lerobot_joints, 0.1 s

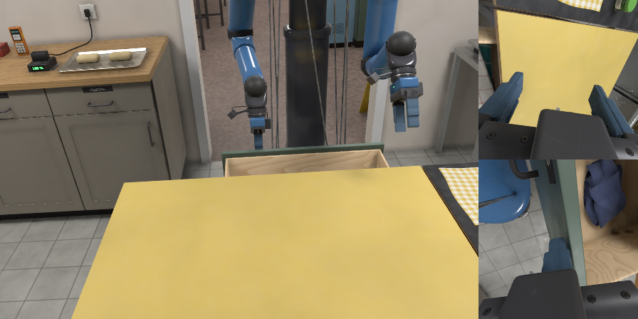R joints -9 -46 125 -3 -62 -81, 209 -205 756, 29 0 -96, 96 0 29, 0. L joints -4 -11 137 -2 -91 93, 454 199 960, 58 0 -81, 81 -1 58, 94. Torso joints 681. Base. Camera 1493 -210 1547, -84 -4 -54, -1 100 -7
{"right_j1.pos": -8.6, "right_j2.pos": -46.4, "right_j3.pos": 125.2, "right_j4.pos": -2.7, "right_j5.pos": -62.4, "right_j6.pos": -80.6, "right_grip.pos": 0, "left_j1.pos": -3.8, "left_j2.pos": -10.7, "left_j3.pos": 137.3, "left_j4.pos": -2.0, "left_j5.pos": -91.1, "left_j6.pos": 92.6, "left_grip.pos": 100, "t1.pos": 680.6, "forward.pos": 0.0, "left.pos": 0.0, "turn_left.pos": 0.0}

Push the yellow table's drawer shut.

{"right_j1.pos": -6.3, "right_j2.pos": -44.8, "right_j3.pos": 123.1, "right_j4.pos": -2.6, "right_j5.pos": -57.8, "right_j6.pos": -82.8, "right_grip.pos": 0, "left_j1.pos": -3.9, "left_j2.pos": -10.6, "left_j3.pos": 137.2, "left_j4.pos": -2.1, "left_j5.pos": -91.1, "left_j6.pos": 92.6, "left_grip.pos": 100, "t1.pos": 680.4, "forward.pos": 0.2, "left.pos": -0.1, "turn_left.pos": 0.0}
